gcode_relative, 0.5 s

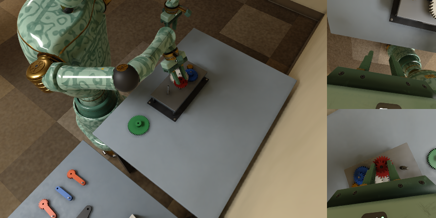R 550 4 955, 44 -28 -85, -54 -84 -1, 32. L 433 270 986, 0 0 -100, -41 -91 0, 46. Base. Camera 633 -598 1803, -13 45 -88, 97 26 -1

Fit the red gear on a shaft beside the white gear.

T1 G91 G1 X0.2 Y0.5 Z-22.6 A0.0 B0.0 C0.0 S0.0
